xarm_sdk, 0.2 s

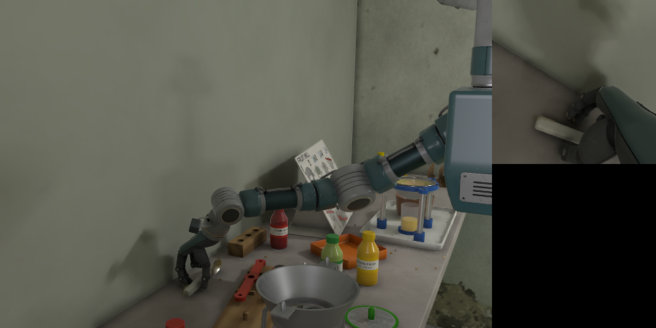R 673 77 9, -10 6 -99, 99 -9 -10, 37, tips 15 21 125, 24 73 125, 7 73 125, -10 40 67, -22 40 61. Base. Camera 25 1013 540, 46 -86 -20, -88 -47 -1
arm.set_servo_cartesian([673.1, 77.1, 9.1, -174.0, -2.8, 84.7])
arm.set_gripper_position(330)
arm.move_thumb(14.9, 20.6, 124.6)
arm.move_index(23.6, 72.9, 125.0)
arm.move_middle(6.9, 72.8, 124.9)
arm.move_ring(-9.9, 39.7, 66.6)
arm.move_little(-21.6, 39.5, 60.5)
base.move(0.0, 0.0, 0.0)

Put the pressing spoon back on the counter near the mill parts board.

arm.set_servo_cartesian([672.9, 77.6, 8.3, -173.9, -2.8, 84.8])
arm.set_gripper_position(336)
arm.move_thumb(15.1, 20.7, 124.6)
arm.move_index(23.6, 72.2, 125.0)
arm.move_middle(7.0, 74.0, 125.5)
arm.move_ring(-10.1, 39.9, 66.5)
arm.move_little(-21.3, 39.6, 59.8)
base.move(0.0, 0.1, 0.0)
